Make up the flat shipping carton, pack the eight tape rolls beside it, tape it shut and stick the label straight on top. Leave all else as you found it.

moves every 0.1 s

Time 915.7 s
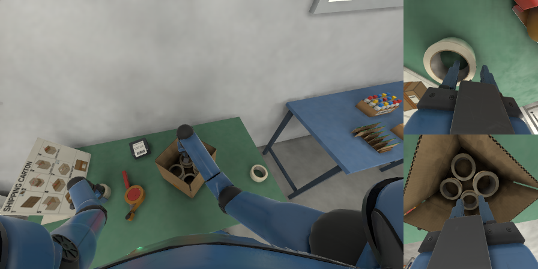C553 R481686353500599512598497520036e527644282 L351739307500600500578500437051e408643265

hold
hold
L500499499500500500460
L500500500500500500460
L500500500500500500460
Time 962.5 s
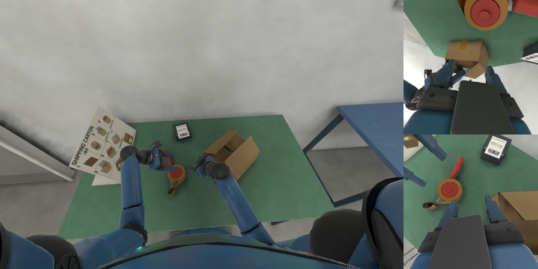C553 R491686340454571552563485576065e556656240 L463683339572567518471506595074e441655252

R500520500e500520500 L499520500e500520500
R500520500e500520500 L500520500e500520500
R500520500e500520500 L500519500e500520500
R500519500e500520500 L501519500e500520500
R500518500e500520500 L500519500e500520500
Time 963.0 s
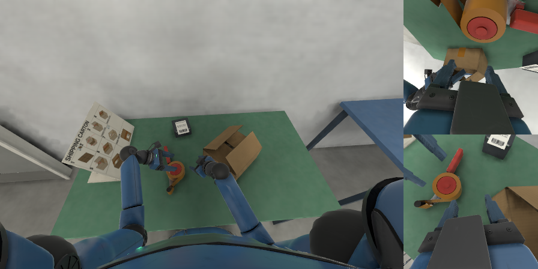C553 R491686340454571552563485576065e556656240 L463683339572567518471506595074e441655252

R500518500e500520500 L500519500e500520500
R500519500e500520500 L500519500e500520500
R500520500e500520500 L500520500e500520500
R500518500e500520500 L500518500e500520500
R500513500e500520501 L500512500e500520501
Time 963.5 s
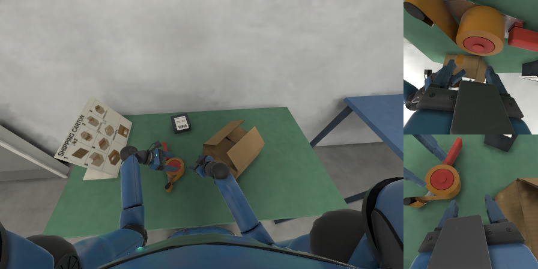C553 R491686340454571553563485576065e556657240 L463683339572567518471506595074e441656252

R500506499e500512501 L500506500e500512501
hold
hold
hold
hold
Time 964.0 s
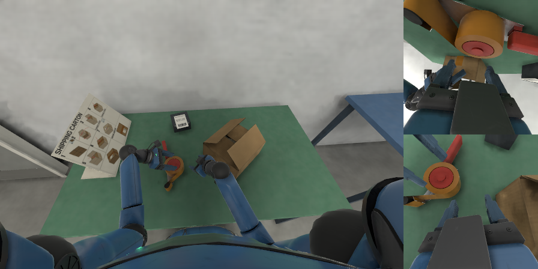C553 R491684340454571553563485576065e556656240 L463682339572567518471505595074e441654253

R499500501501498498500 L498501497500499501500
R491497507507486487500 L490503483499495503500
R482493512513473476500 L481505470498491506500
R478491513514467471500 L474504472498490508500
R477492513513465471500 L468502480500490510500
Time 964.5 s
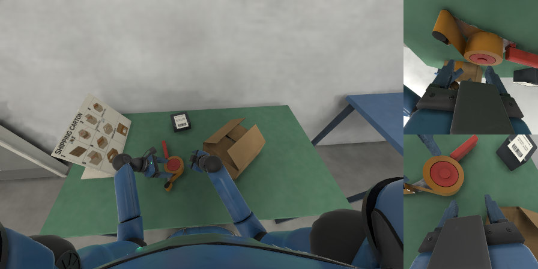C553 R484681344459577549525457587065e550656250 L455683330564573525460505591074e444656242

R475494513512464471500 L454501486503489514500
R474496513510464471500 L445499491505488517500
R472497513508463472500 L463499495503492512500
R470499513507462473500 L487500498501497505500
R468501513506461475500
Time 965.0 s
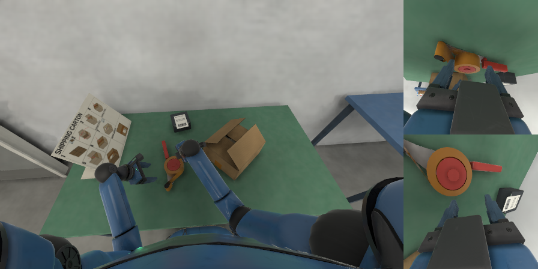C553 R469680352472587540441452564065e534651269 L436683325543582537446490584074e447656235

R467502512504460475500
R468502512503460476500
R470503510502459477500
R477503507500458477500
R485502505499461479500
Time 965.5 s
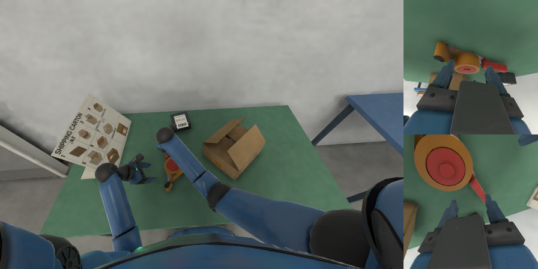C553 R453682357488595528401489495065e515638285 L436683325542583537446490584074e447656235

R493501502499477488500
R499500500500492496500
R501500500500499500500
hold
hold
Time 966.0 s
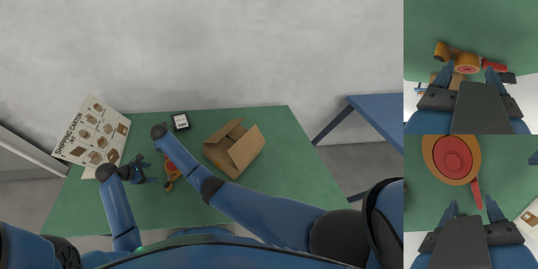C553 R451682358493597525403500474065e511634287 L436683325543583537446490584074e447656235

hold
R499500500 L499500500
R498499499 L498500500
hold
hold
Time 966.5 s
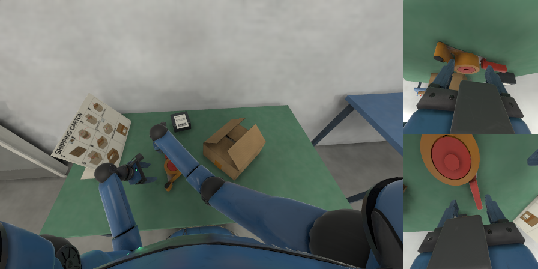C553 R450682358493597525403500474065e511634287 L436683325543582537446490584074e447656235

hold
R493511501500495500500
R486522501500491500500
R490528500500493500500
R497530499
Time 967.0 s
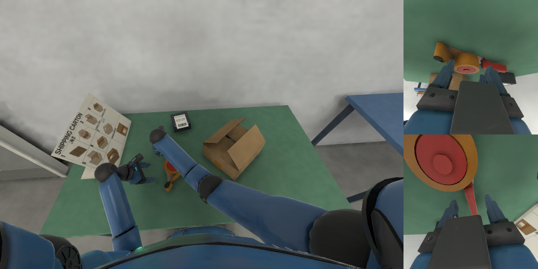C553 R446692358491597524406500466065e509632288 L436683325543583537446490584074e447656235

R500531499
R500529500
R500522500
R500515500
R500508499
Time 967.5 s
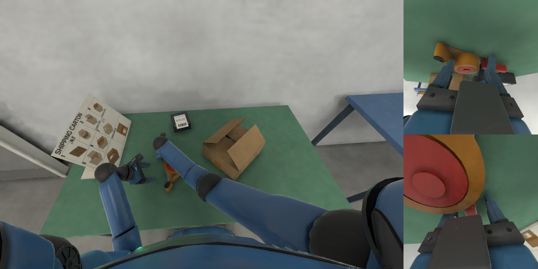C553 R446704358491597524406500466065e508631289 L436683325543583537446490584074e447656235

hold
R500501499500500500460
R500501499500500500460
R500501499500500500460 L500500501
hold
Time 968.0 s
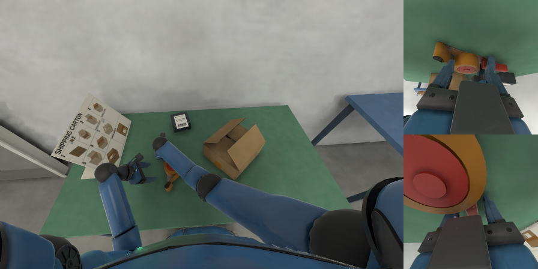C553 R446704358492597525406501466051e508631289 L436683325543583537446490584074e446656235

R500501499499500501460
R501501500499500501460
R501501500500500500471
hold
hold
hold
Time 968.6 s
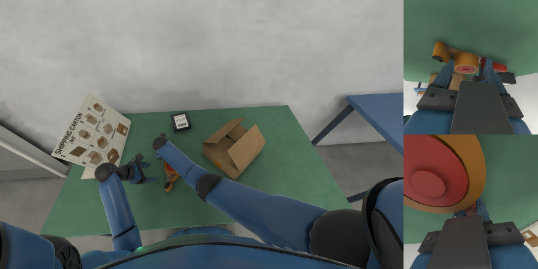C553 R446704358491597524406500466026e508631289 L436683325543583537446490584074e446656235

R501491500 L500500500500500500520
R501480500
R499472501
R501471501498501501500
R512472505489509507500 L500499499
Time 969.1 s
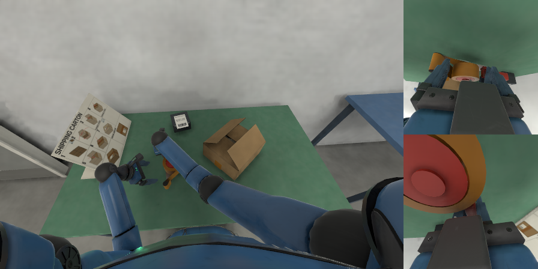C553 R447693358489597522405496468026e510633288 L436683325543582537446490584094e447656235

R523473512480517514500
R527472516476521518500
R528471517476522518500
R528469516476523516500
R528469516476524514500
